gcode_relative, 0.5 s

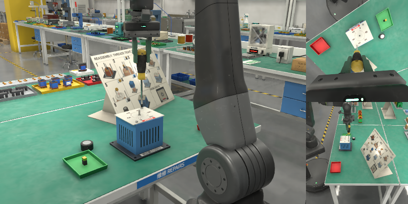R 374 -368 290, 1 0 -100, 86 51 1, 31. Base. Camera 86 553 469, 25 -91 -32, -96 -26 1

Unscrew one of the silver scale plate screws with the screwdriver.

G91 G1 X0.0 Y0.4 Z6.2 A0.1 B0.1 C-9.1 S21.4
